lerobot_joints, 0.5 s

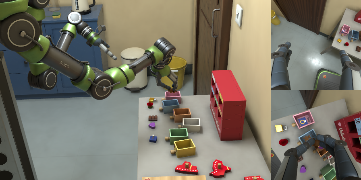R joints -29 36 67 25 -100 54, 641 125 130, 44 11 -89, 82 -46 35, 7, tips 0 -11 145, 12 10 145, -12 15 147. L joints 55 -11 138 62 -114 66, 387 395 226, 63 13 -77, 20 -98 0, 126, tips 0 75 145, 12 -74 147, -12 -74 147. Torso joints 618. Base. Camera 309 -1229 920, 10 86 -50, 99 -15 -6
{"right_j1.pos": -29.1, "right_j2.pos": 35.7, "right_j3.pos": 66.7, "right_j4.pos": 25.5, "right_j5.pos": -99.7, "right_j6.pos": 54.1, "right_grip.pos": 5, "right_thumb_x.pos": 0.0, "right_thumb_y.pos": -11.3, "right_thumb_z.pos": 144.8, "right_index_x.pos": 11.5, "right_index_y.pos": 9.7, "right_index_z.pos": 144.9, "right_middle_x.pos": -11.5, "right_middle_y.pos": 15.1, "right_middle_z.pos": 147.0, "left_j1.pos": 54.8, "left_j2.pos": -11.5, "left_j3.pos": 138.0, "left_j4.pos": 62.1, "left_j5.pos": -114.5, "left_j6.pos": 65.9, "left_grip.pos": 100, "left_thumb_x.pos": 0.0, "left_thumb_y.pos": 75.2, "left_thumb_z.pos": 145.4, "left_index_x.pos": 11.5, "left_index_y.pos": -74.1, "left_index_z.pos": 146.5, "left_middle_x.pos": -11.5, "left_middle_y.pos": -74.1, "left_middle_z.pos": 146.5, "t1.pos": 617.9, "forward.pos": 0.0, "left.pos": 0.0, "turn_left.pos": 0.0}

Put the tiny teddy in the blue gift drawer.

{"right_j1.pos": -29.1, "right_j2.pos": 35.7, "right_j3.pos": 67.9, "right_j4.pos": 25.5, "right_j5.pos": -100.8, "right_j6.pos": 54.7, "right_grip.pos": 0, "right_thumb_x.pos": 0.0, "right_thumb_y.pos": -8.0, "right_thumb_z.pos": 143.5, "right_index_x.pos": 11.5, "right_index_y.pos": 9.8, "right_index_z.pos": 144.9, "right_middle_x.pos": -11.5, "right_middle_y.pos": 9.2, "right_middle_z.pos": 145.1, "left_j1.pos": 54.8, "left_j2.pos": -10.8, "left_j3.pos": 138.8, "left_j4.pos": 62.7, "left_j5.pos": -115.1, "left_j6.pos": 67.4, "left_grip.pos": 100, "left_thumb_x.pos": 0.0, "left_thumb_y.pos": 75.2, "left_thumb_z.pos": 145.4, "left_index_x.pos": 11.5, "left_index_y.pos": -74.1, "left_index_z.pos": 146.5, "left_middle_x.pos": -11.5, "left_middle_y.pos": -74.1, "left_middle_z.pos": 146.5, "t1.pos": 585.6, "forward.pos": 0.0, "left.pos": 0.1, "turn_left.pos": 0.0}
